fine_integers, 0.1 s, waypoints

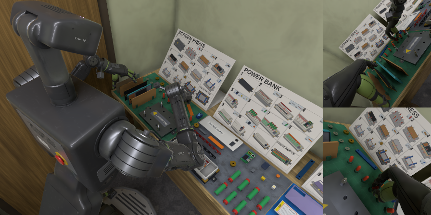R 548 -44 41, 0 0 -100, 100 9 0, 3, tips 15 36 124, 23 53 126, 6 55 125, -10 40 61, -21 39 55. L 446 242 120, 16 -4 -99, -81 56 -15, 96, tips 15 12 123, 23 -106 124, 6 -106 125, -10 -40 66, -21 -39 60. Base. Camera -160 -441 862, 56 41 -72, 60 -80 1
54846,-4355,4123,21166,23158,-31,273,1525,3641,12409,2345,5325,12564,581,5502,12540,-981,3984,6121,-2066,3941,5528,44591,24216,12007,-14032,26727,-1709,9600,1510,1230,12299,2319,-10554,12428,612,-10617,12530,-1002,-4011,6608,-2137,-3892,5999,0,0,0

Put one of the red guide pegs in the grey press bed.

54556,-4275,5308,21085,23233,-186,0,1625,4711,12065,2201,4743,12354,541,4871,12324,-989,3993,5915,-1998,3934,5475,44588,24226,11966,-13902,26781,-1828,9600,1504,1200,12308,2259,-10565,12424,618,-10618,12530,-1007,-4024,6597,-2095,-3884,6091,65,39,-1
